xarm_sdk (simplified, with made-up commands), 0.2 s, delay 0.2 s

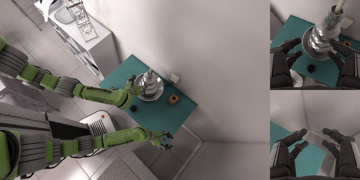R 588 -430 108, 61 -54 -58, -66 -75 0, 36, tips 19 -26 146, 18 26 146, -18 26 147, -18 -26 147. L 568 -40 308, 55 40 -73, 63 -77 5, 67, tips 18 41 147, 18 -42 147, -18 -42 146, -18 42 147. Base. Camera 424 -336 1065, 14 34 -93, 88 -47 -4
right.set_servo_cartesian([588.0, -430.3, 107.8, 179.9, -54.9, -41.3])
right.set_gripper_position(246)
right.move_thumb(18.5, -26.4, 146.4)
right.move_index(18.4, 26.0, 146.5)
right.move_middle(-18.4, 26.1, 146.7)
right.move_ring(-18.4, -26.3, 146.6)
left.set_servo_cartesian([568.2, -40.3, 307.8, 176.3, -42.6, 41.8])
left.set_gripper_position(453)
left.move_thumb(18.5, 41.5, 146.6)
left.move_index(18.4, -41.8, 146.7)
left.move_middle(-18.4, -42.0, 146.4)
left.move_ring(-18.4, 42.0, 146.6)
base.move(0.0, 0.0, 0.0)

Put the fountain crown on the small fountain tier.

right.set_servo_cartesian([587.8, -429.5, 108.2, 179.8, -54.9, -41.2])
right.set_gripper_position(248)
right.move_thumb(18.5, -26.6, 146.4)
right.move_index(18.4, 26.2, 146.7)
right.move_middle(-18.4, 26.3, 147.1)
right.move_ring(-18.4, -26.5, 147.0)
left.set_servo_cartesian([516.5, 13.3, 236.9, 177.4, -43.4, 47.7])
left.set_gripper_position(459)
left.move_thumb(18.5, 41.7, 146.7)
left.move_index(18.4, -42.5, 146.8)
left.move_middle(-18.4, -42.4, 146.4)
left.move_ring(-18.4, 42.3, 146.7)
